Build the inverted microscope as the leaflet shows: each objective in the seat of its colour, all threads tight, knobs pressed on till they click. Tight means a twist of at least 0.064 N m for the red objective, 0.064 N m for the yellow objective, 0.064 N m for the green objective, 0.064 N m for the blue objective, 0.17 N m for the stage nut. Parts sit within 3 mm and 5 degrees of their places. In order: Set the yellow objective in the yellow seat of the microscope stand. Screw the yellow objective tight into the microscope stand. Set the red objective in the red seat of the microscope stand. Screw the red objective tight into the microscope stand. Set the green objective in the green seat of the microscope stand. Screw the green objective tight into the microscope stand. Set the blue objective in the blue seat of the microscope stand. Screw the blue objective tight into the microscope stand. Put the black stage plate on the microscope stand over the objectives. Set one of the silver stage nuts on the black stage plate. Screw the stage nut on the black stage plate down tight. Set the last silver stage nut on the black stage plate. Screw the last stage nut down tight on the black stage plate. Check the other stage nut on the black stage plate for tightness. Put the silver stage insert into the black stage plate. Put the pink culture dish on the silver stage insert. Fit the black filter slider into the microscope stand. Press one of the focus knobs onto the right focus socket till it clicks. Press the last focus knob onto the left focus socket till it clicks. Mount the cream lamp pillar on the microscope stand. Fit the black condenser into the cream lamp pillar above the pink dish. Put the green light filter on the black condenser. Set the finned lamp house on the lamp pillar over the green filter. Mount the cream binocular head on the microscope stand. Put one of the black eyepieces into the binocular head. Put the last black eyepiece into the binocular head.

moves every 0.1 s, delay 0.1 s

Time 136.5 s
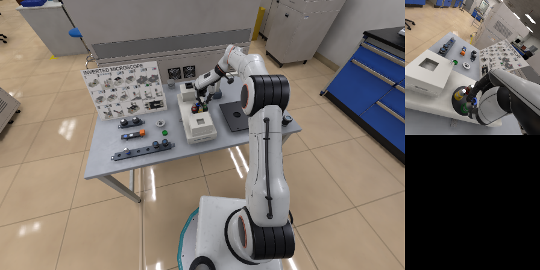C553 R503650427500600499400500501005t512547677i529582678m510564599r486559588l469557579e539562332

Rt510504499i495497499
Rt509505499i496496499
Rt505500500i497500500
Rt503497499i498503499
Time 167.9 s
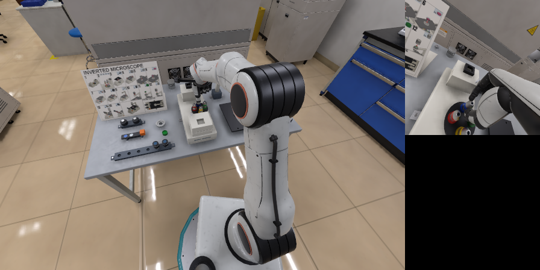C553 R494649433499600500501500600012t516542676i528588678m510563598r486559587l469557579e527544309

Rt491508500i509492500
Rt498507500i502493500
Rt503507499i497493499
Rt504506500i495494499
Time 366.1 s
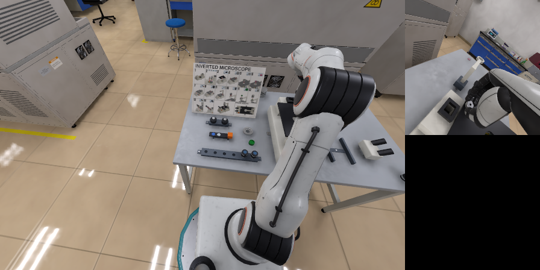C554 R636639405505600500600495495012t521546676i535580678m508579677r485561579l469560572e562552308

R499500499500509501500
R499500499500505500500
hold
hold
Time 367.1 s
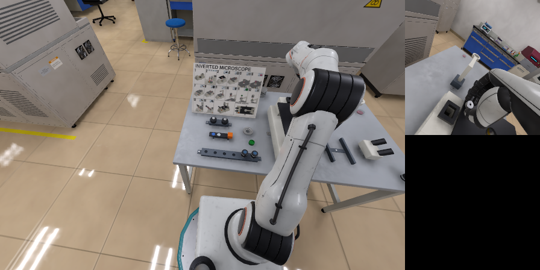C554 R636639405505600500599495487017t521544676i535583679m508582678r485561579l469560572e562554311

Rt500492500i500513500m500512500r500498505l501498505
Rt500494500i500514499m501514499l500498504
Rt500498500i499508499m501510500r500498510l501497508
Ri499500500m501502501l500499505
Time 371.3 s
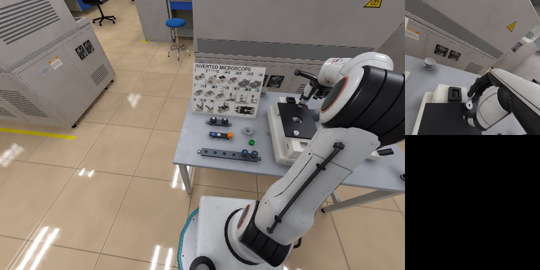C554 R636639405502600504561496579041t521535677i534598678m509598678r486557594l470555584e564543292

hold
R499499499500499499500t501508500i500494500m500495500
hold
Rt500507500i500494500m500495500
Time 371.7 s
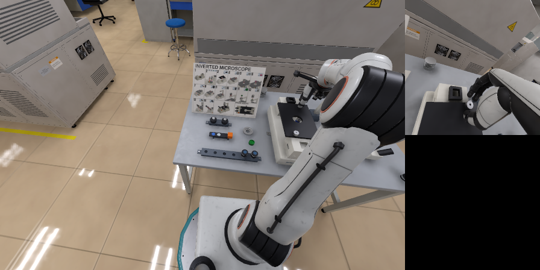C554 R636639405503600504560495580031t522541677i534593678m509594678r486557594l470555584e564543292

Rt500506500i500494500m500495500
Rt500500499i500494500m500495500
Rt500500499i500493500m500495500
Ri500493500m500495500
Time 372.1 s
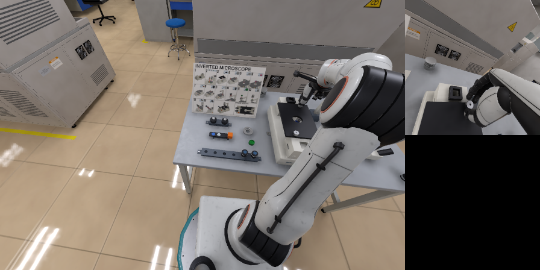C554 R636639405503600504560495580023t521542677i534586679m509588678r486557594l470555584e564543292

Ri500493500m500495500
Rm500495500
Ri499499499m500495500
Rm500495500
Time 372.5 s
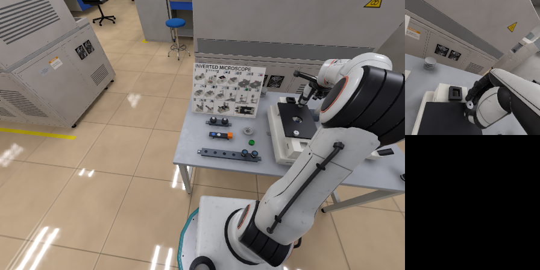C554 R636639405503600504560495580018t521542677i534582679m509582678r486557594l470555584e564543292

Ri499497499m500499500
Rt501514497i498490497m500495497r500500498l500500499
Rt502524493i497485495m499490494r500500496l500500496
Rt502525492i497485495m499489494r500500496l501501496
Ri497485495r500500496l501501496
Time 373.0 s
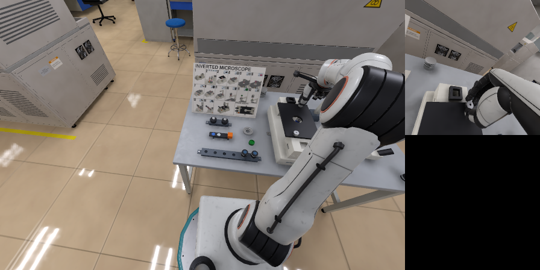C554 R636639405503600504560495580014t521545676i534581679m508579677r486557590l470556581e564543292

Rr500500496l501501496
Rr500501496
Rr500501496l500501497
R500498499500503500500r500501496l500501497
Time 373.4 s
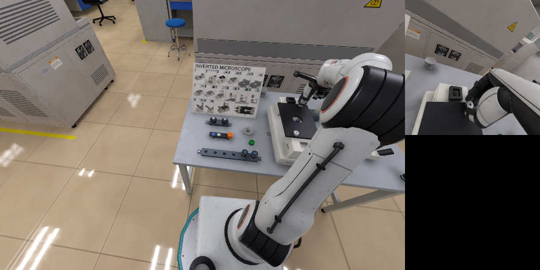C554 R636639405503600504560495580014t521545676i534581679m508579677r486557586l470557577e564543292

R500499499500506500500
R499499499500508500500m500490496r500501496l500501497
R499498499500509500500
R499499499500509500500t504525492i497484494m499489495r500502498l500501498
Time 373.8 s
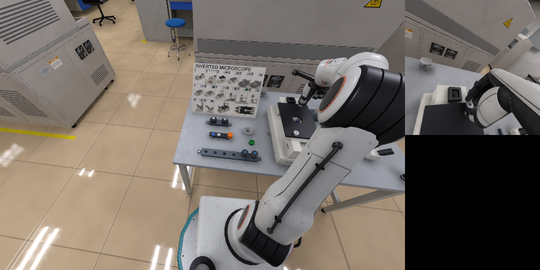C554 R636639405503600504569495572014t520545676i534581679m509579678r486558581l469559573e563543293

R499499499500509500500t504529490i496482493m499487494r499502499
R499499499500509500500t505532489i496481493m499486493r499502499
R499499499499510500500t505533488i495480492m499486493r499502499
R499499499499509500500
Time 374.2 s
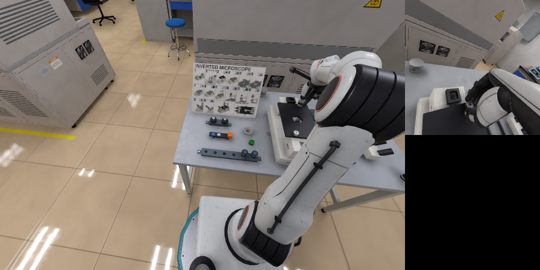C554 R636639405503600504579495562012t521545676i535580679m508579677r485561580l469559572e562543294

R499499500500509499500
R500499500500509499500
R500499499499509500500t505530489i495482493m501488494
R499499499499509500500t505533488i495481492m500487493
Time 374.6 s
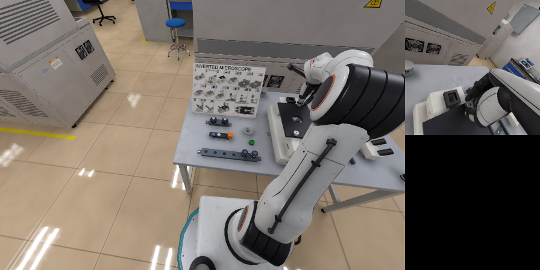C554 R636639405504600503586495550012t521545676i535580679m508578677r485561580l469559572e562544296

R499499500500509500500i495480492m500487493
R499499500500509500500
R499499500500509500500
R499499500499509500500
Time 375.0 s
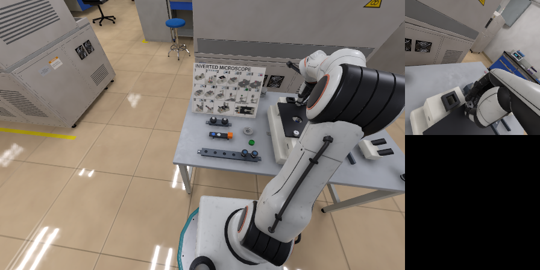C554 R636639405504600503592495538012t521545676i535579679m508578677r485561580l469559572e561545298

R499499500499509500500
R499499500500509499500
R499499499500509500500
R499499500500509500500
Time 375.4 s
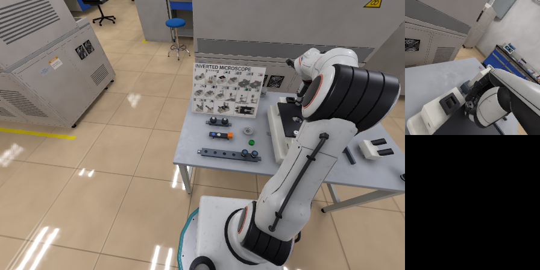C554 R636639405505600502597495525012t521545676i535580679m509578677r485561580l469559572e561547301

R499499500499509500500
R499499500499509500500
R499499500500509500500
R499499500500509500500
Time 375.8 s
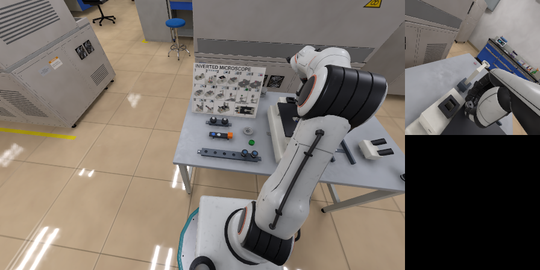C554 R636639405505600501599495511012t520545676i535579679m509579677r485561580l469559572e561549304

R499499500500509500500
R499499500500509500500
R499499500500509500500
R499499500499509501500
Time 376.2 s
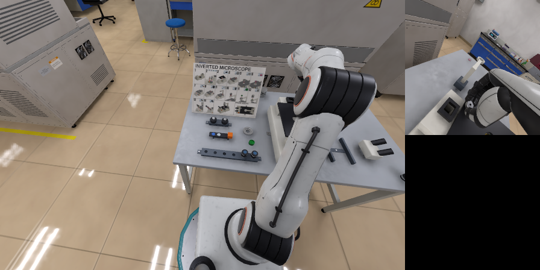C554 R636639405505600501600495497012t520545676i535579679m509579677r485561580l469559572e562551308

R499499500499509501500t506533487
R499500500500507500500
hold
hold
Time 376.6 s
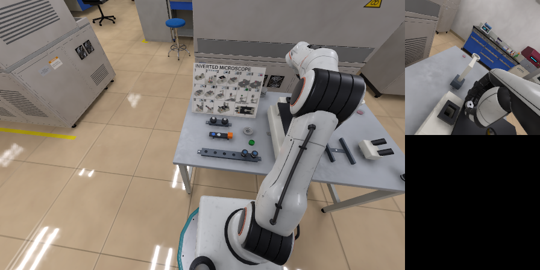C554 R636639405505600500599495487012t521546676i535580679m509579677r485561580l469559572e562554311

R500499499500500500500
hold
hold
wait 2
Rt506533488i494479491m499487494
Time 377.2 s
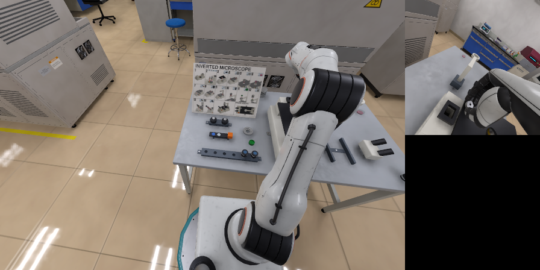C554 R636639405506600500599495487012t521545676i535580679m509578677r485561580l469559572e562554311

hold
hold
Rt505532489i496479491m500489494
Rt502516496i498490497m500495498r501500500l499500500
